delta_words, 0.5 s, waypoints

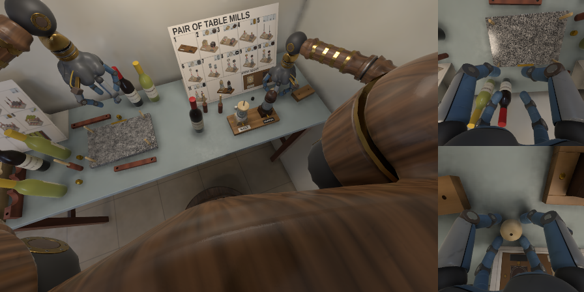R 320 740 650, 0 100 0, -92 0 38, 62, tips 0 -41 179, 40 0 179, 1 40 179, -41 0 179. L -445 521 435, 0 100 0, -49 0 -87, 68, tips 0 44 179, 44 0 179, 0 -44 179, -44 0 179. Base. Camera 1621, 0 92 38, 100 0 0

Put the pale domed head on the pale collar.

R away 1 tipaway 0 close 14t500507500i494500500m500492500r505500500 L right 0t500500500i500500500m500500500r500500500 B500500500
